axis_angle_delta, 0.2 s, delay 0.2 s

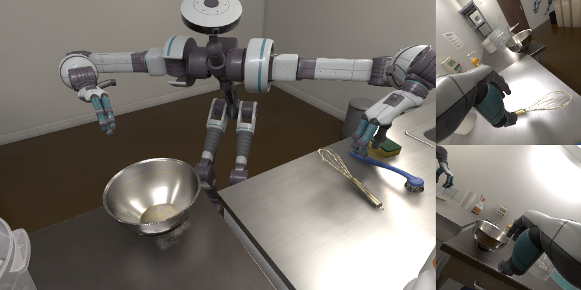R 674 -216 152, 45 44 -78, 55 55 63, 69, tips 21 13 153, 30 103 155, 6 103 154. L 590 576 141, 6 -6 -100, -72 69 -9, 50, tips 22 -22 153, 30 -93 155, 6 -93 154. Camera 1346 364 616, -79 -25 -56, -27 96 -4

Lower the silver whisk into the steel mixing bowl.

right position: -0.6 -1.1 0.2; rotation: -0.16 0.88 0.45 0.4; gripper: 7.0; thumb: 0.0 0.0 0.0; index: 0.0 0.0 0.0; middle: 0.0 0.0 0.0
left position: 2.8 0.0 -4.1; rotation: 0.41 0.38 -0.83 9.1; gripper: 4.2; thumb: 0.0 -0.7 -0.1; index: 0.0 0.7 -0.1; middle: 0.0 0.4 -0.1
